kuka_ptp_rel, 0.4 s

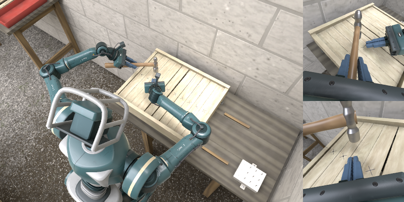R joints 84 16 -95 98 -147 47 66, 546 108 155, 64 54 -54, 64 -77 -1, 3. L joints 79 68 -72 102 -72 53 -28, 533 237 224, 44 -62 -65, -82 -57 -1, 21. Torso joints 260. Base. Camera -81 -406 1287, 38 34 -86, 60 -80 -5

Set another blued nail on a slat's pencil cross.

R: PTP_REL {A1 -1.02, A2 -0.12, A3 -0.16, A4 -0.42, A5 -1.16, A6 -0.35, A7 0.21}
R: GRIP(4.2)
L: GRIP(0.0)
